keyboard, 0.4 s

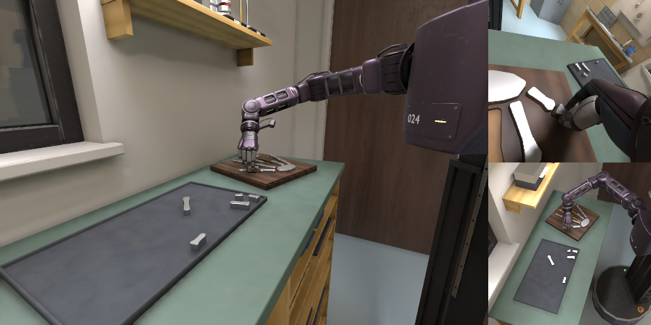R 25 215 741, 1 100 2, -12 2 -99, 5, tips 13 25 105, 13 49 106, 5 37 58, -8 35 52, -18 33 47. Base. Camera 260, -1 26 97, 100 2 0

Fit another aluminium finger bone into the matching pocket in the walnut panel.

> f5 x5
